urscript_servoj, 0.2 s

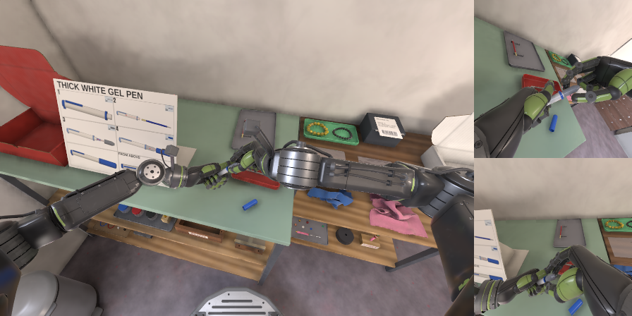R joints 65 36 -76 130 31 -76 125, 434 7 158, 11 68 -72, 94 -30 -14, 20, tips 15 30 124, 24 64 126, 7 64 125, -10 41 65, -22 39 58. L joints 41 45 -64 102 108 -35 28, 407 14 82, -46 -81 -35, -89 41 21, 0, tips 54 -100 78, 23 -46 56, 5 -44 52, -13 -42 47, -29 -42 44. Torso joints 404. Base. Head 0 49. Camera 101 1 570, 66 0 -76, 0 -100 0
servoj([1.1294, 0.6368, -1.3289, 2.2630, 0.5433, -1.3328, 2.1890]) # right
rq_move(203) # right
set_thumb([0.015, 0.030, 0.124]) # right
set_index([0.024, 0.064, 0.126]) # right
set_middle([0.007, 0.064, 0.125]) # right
set_ring([-0.010, 0.041, 0.065]) # right
set_little([-0.022, 0.039, 0.058]) # right
servoj([0.7240, 0.7938, -1.1091, 1.7809, 1.8915, -0.6144, 0.4838]) # left
rq_move(255) # left
set_thumb([0.054, -0.100, 0.078]) # left
set_index([0.023, -0.046, 0.056]) # left
set_middle([0.005, -0.044, 0.052]) # left
set_ring([-0.013, -0.042, 0.047]) # left
set_little([-0.029, -0.042, 0.044]) # left
set_torso([0.404])
set_base([0.000, 0.000, 0.0000])
set_head([-0.0009, 0.8541])

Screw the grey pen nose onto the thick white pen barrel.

servoj([1.0860, 0.7882, -1.4039, 2.2685, 0.3271, -0.9042, 1.8735]) # right
set_ring([-0.010, 0.040, 0.066]) # right
set_little([-0.022, 0.039, 0.059]) # right
set_index([0.023, -0.047, 0.056]) # left
set_middle([0.005, -0.046, 0.052]) # left
set_ring([-0.013, -0.043, 0.046]) # left
set_little([-0.029, -0.043, 0.043]) # left
set_base([0.000, 0.000, -0.0004])
set_head([-0.0018, 0.8528])
